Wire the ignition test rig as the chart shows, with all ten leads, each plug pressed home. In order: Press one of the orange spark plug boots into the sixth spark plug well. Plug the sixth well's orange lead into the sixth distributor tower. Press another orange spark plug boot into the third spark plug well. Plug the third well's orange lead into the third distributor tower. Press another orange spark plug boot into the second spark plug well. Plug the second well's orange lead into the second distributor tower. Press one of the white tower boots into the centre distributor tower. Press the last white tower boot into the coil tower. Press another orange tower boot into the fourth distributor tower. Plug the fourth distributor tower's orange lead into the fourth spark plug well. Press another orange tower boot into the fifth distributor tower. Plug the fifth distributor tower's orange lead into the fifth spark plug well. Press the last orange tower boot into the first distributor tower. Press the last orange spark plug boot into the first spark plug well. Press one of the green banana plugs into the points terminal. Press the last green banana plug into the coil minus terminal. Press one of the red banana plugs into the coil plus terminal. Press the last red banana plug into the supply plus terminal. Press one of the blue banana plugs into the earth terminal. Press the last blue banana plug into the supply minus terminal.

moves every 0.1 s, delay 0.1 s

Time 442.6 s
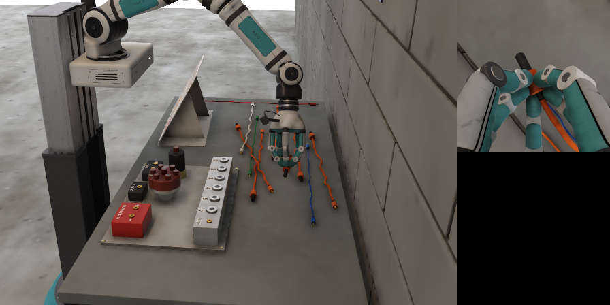C525 R540657582498591458526541587019t500485645i513496646m511515645r489515645l488496646e464537642

R494450526508508495500
R494450526508508495500
R493450526508509496500
R494450526508509496500
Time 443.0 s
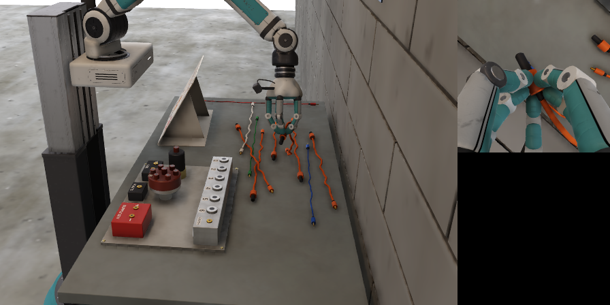C525 R538638592500594467538531587019t500485645i513496646m511515645r489515645l488496646e457525646

R494450526508508495500
R494450526508508495500
R493450526508509495500
R494452526508508496500
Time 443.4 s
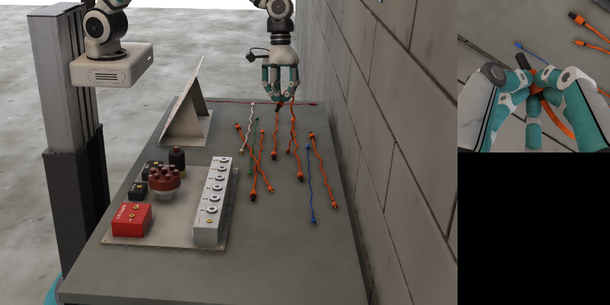C525 R535615605504598478552516584019t500485645i513496646m511515645r489515645l488496646e444511653

R494454524508508496500
R494458521507507496500
R495461519506506496500
R495466517506506497500
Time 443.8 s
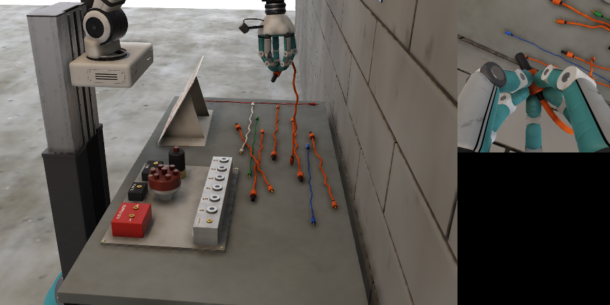C525 R533598614508599486561506579019t500485645i513496646m511515645r489515645l488496646e437506657

R495470515505505497500
R496474513504504497500
R495478511504503498500
R494483507503503499500
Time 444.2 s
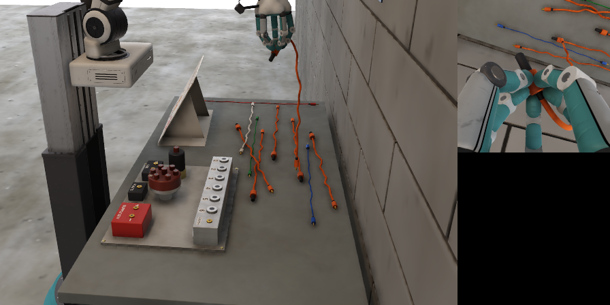C525 R532585621512599492566498575019t500485645i513496646m511515645r489515645l488496646e430502660

R494491503502502499500
R493512498503501498500
R492533493504501497500
R489544486506502495500
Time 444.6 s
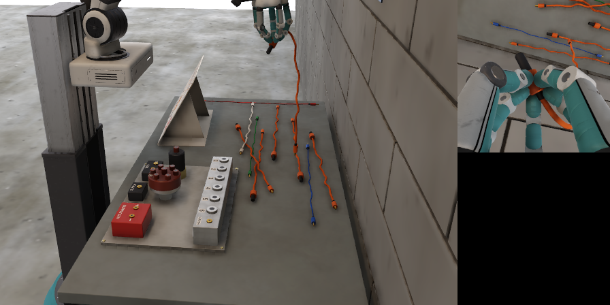C525 R530583623514599496569493572019t500485645i513496646m511515645r489515645l488496646e427501660

R485546480508502493500
R481544476508502493500
R479542474508502493500
R477539472508502493500
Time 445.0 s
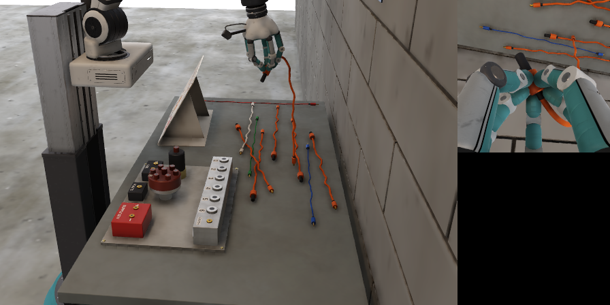C525 R524603616522597505570480569019t500485645i513496646m511515645r489515645l488496646e427502655

R475538469508502493500
R475536468508502492500
R474535468508503493500
R473533467508503493500
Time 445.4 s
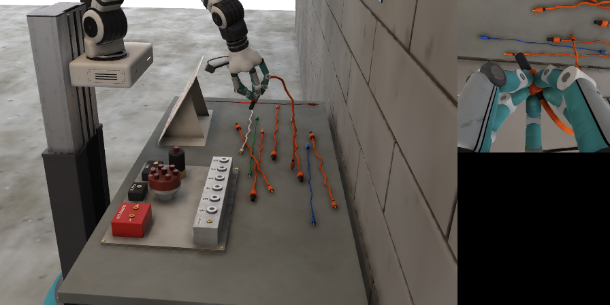C525 R514622602534592518568463563019t500485645i513496646m511515645r489515645l488496646e429506642

R473533466508502493500
R473532466508502493500
R473532466508502493500
R472531466508502493500
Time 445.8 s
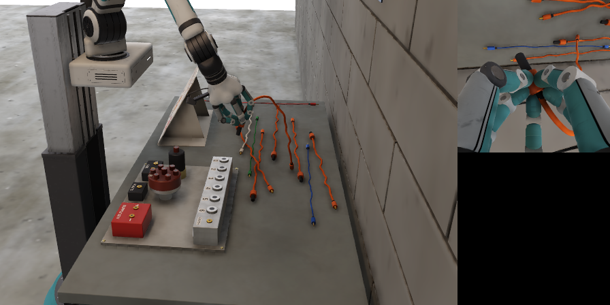C525 R503636587543586528566449555019t500485645i513496646m511515645r489515645l488496646e429515626

R472531466507502493500
R473531467507502493500
R474532467508503493500
R475534468508503493500
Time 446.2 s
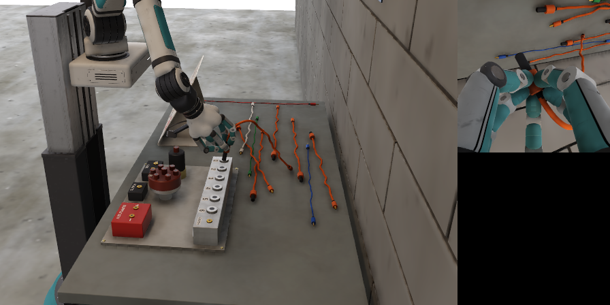C525 R493648574552578535562438548019t500485645i513496646m511515645r489515645l488496646e427525613

R476536470508502493500
R481538476507502493500
R488538483506502494500
R497532494
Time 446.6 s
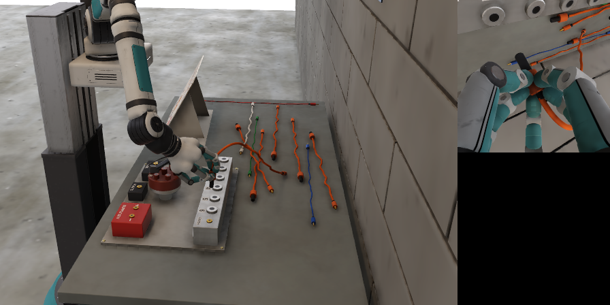C525 R483666560561566543556425536019t500485645i513496646m511515645r489515645l488496646e422550595

R504524502501501499500
R504512504
hold
R499499501
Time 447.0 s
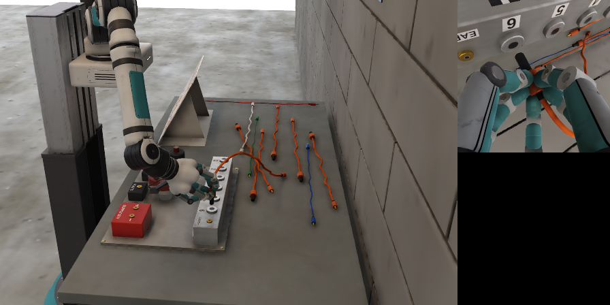C525 R484675560563564544555424534019t500485645i513496646m511515645r489515645l487496646e423555593

hold
hold
hold
R500498502
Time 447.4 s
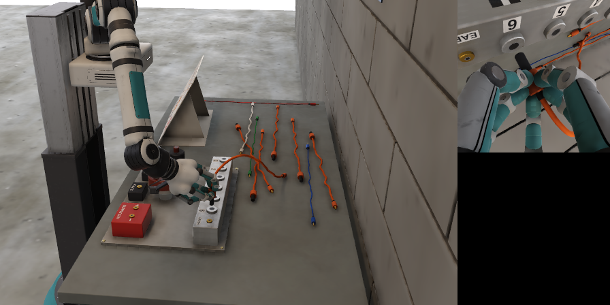C525 R484675560563565543555424534019t500485645i513496646m511515645r489515645l487496646e423555593

hold
hold
hold
R498503500500499498500
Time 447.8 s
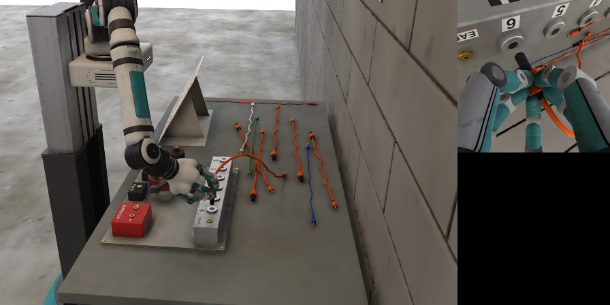C525 R484675560563565543555424534019t500485645i513496646m511515645r489515645l487496646e423555593

R497507499501498496500
R498507500
R499505501
R499503501t500503498i492503495m496495497r504495497l508503495
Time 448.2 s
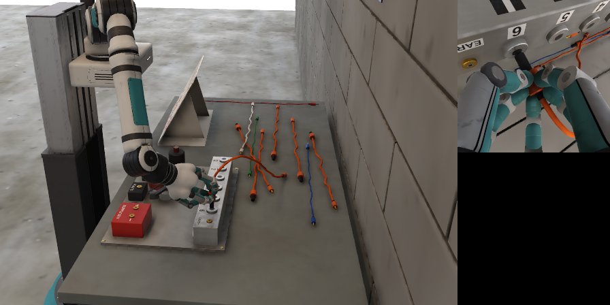C525 R484678560564562545552422534019t500485645i513496646m511515645r489515645l487496646e423559591

R499503501t500504498i491503495m495494497r505494497l509503495
R499503501t500502499i493502496m497496498r503496498l507502497
R499503501
R499504501
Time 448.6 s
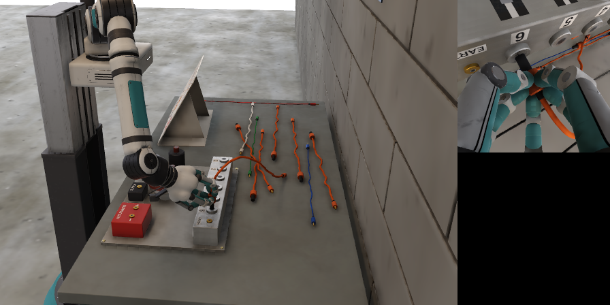C525 R484680560564562545552422534018t500486644i513496646m512515645r489515645l487496646e423561591

R499505501l507502496
R499505501
R500506501
R500507502
